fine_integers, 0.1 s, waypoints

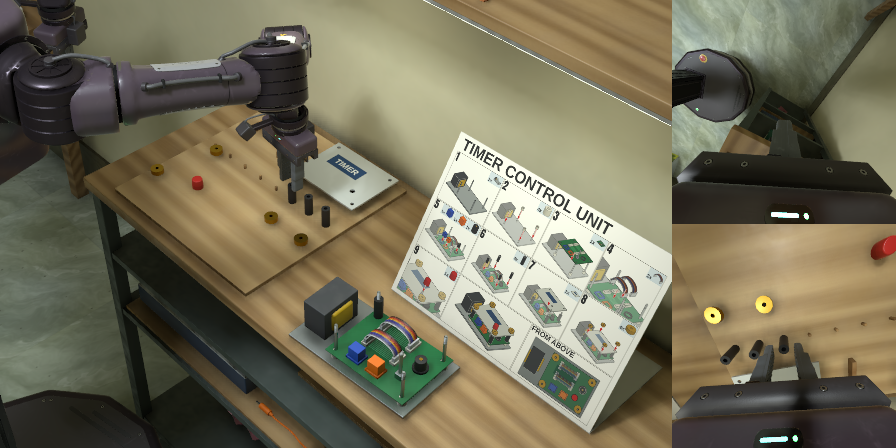R 527 -249 64, 0 0 -100, 28 96 0, 28. L 453 251 137, 0 -1 -100, 96 29 0, 0. Base. Camera -636 -1239 1307, 59 45 -66, 61 -80 0
52713,-24885,6383,4449,31090,17,2839,45339,25134,13713,18735,25188,-96,0,0,0,0

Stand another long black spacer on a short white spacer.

52713,-24885,3983,4380,31066,30,39,45377,25125,13714,18921,25158,-55,10,-29,14,1
